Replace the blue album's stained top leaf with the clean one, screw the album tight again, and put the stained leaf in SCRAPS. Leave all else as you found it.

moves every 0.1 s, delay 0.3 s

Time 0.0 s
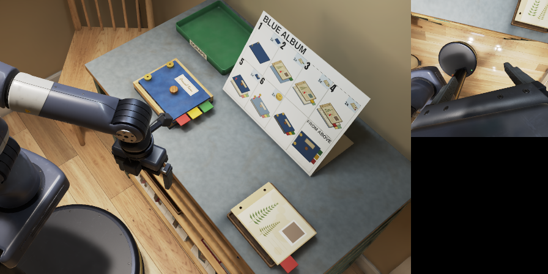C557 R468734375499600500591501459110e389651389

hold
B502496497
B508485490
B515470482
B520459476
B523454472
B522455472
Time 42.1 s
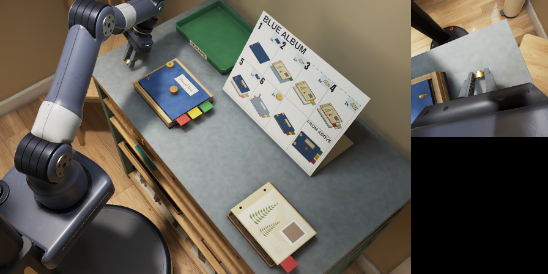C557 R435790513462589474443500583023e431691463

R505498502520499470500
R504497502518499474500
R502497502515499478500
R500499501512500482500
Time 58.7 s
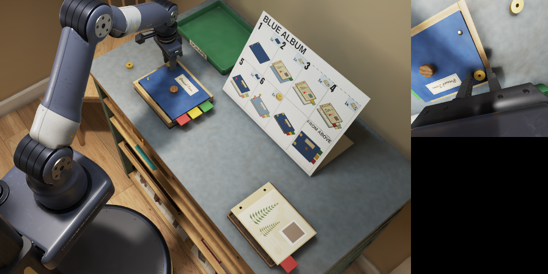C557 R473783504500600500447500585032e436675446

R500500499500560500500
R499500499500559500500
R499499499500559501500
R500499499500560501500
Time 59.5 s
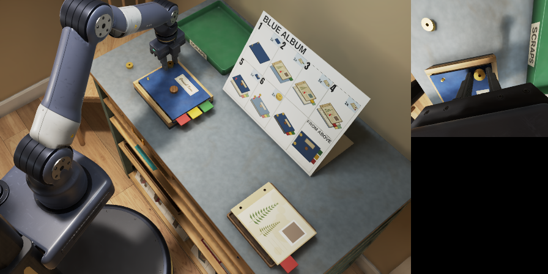C557 R473783504500600500580500560032e437675446

R500500499500559500500
R500499499500559500500
R500499499501559501500
R500499499501560501500
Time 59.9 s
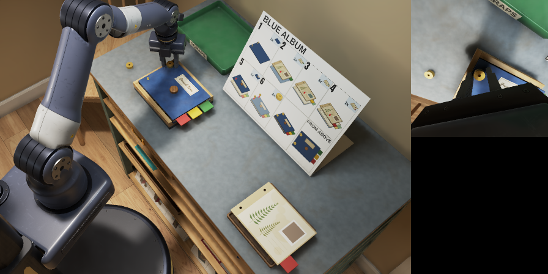C557 R473783504500600500597500476032e436675446

R500500499500560500500
R499500499500559500500
R499499499501559500500
R500499499501559501500
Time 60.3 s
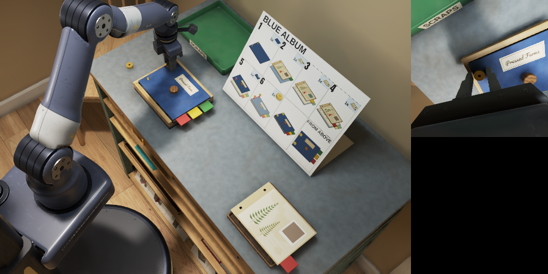C557 R473783504500600500542500409032e437675446

R500499499500559501500
R500499499500560500500
R500499499500560500500
R500499499501559500500
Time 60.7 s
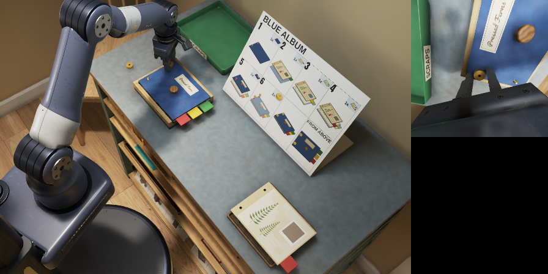C557 R473783504500600500456500410032e436675446

R500499499501555500480
R499499499500535500500
hold
hold
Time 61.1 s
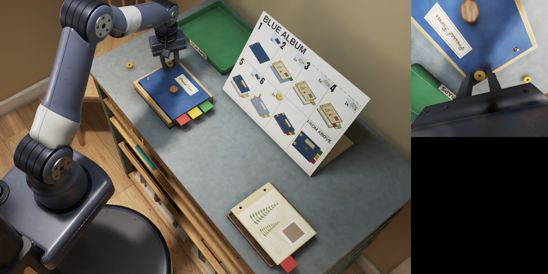C557 R473783504500600500402500479032e436675446

R500500499500496500500
R500500499500475500500
R500500499500453500500
R500500499500442500500
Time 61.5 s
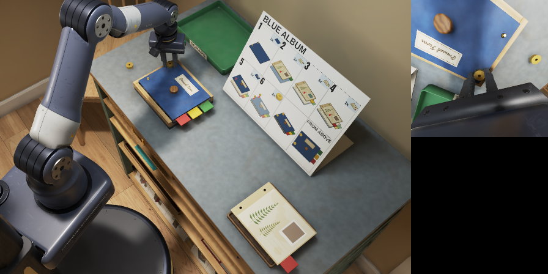C557 R473783504500600500400500509023e436675446

R500500499500441500500
R500500499500441499500
R500500499500440499500
R500500499500440499500
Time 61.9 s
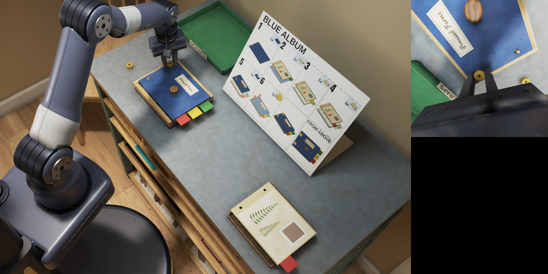C557 R473783504500600500412500453023e436675446

R500500499500441500500
R500500499500441499500
R500500499500441499500
R500500499500440499500
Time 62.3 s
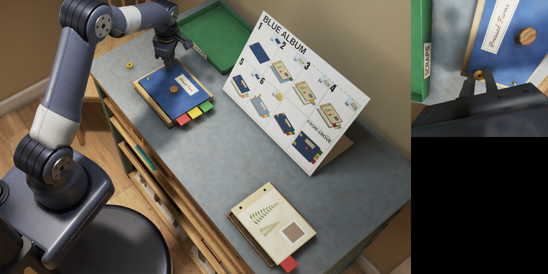C557 R473783504500600500481500402023e436675446

R500500499499441499500
R500500499499440499500
R500500499499440499500
R500500499500441499500
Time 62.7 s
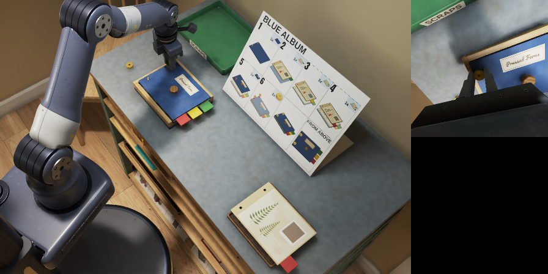C557 R473783505500600500564500423023e436675446

R500500499500441499500
R500500499500441499500
R500500499500440499500
R500500499500440499500
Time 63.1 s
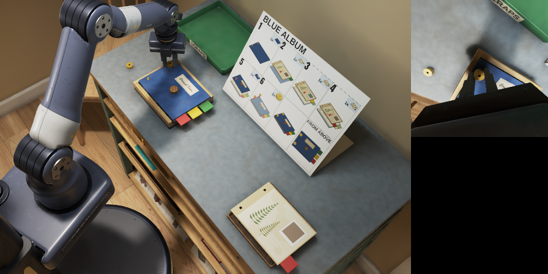C557 R473783505500600500600500503023e436675446

R500500499500440499500
R500500499500440499500
R500500499500441499500
R500500499500441499500
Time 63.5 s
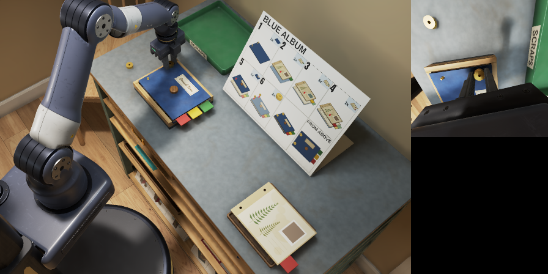C557 R473783504499600500561501579023e437675446

R500500499500445499510
R500500499500465499509
R500499499501487499500
R500498499501498500500
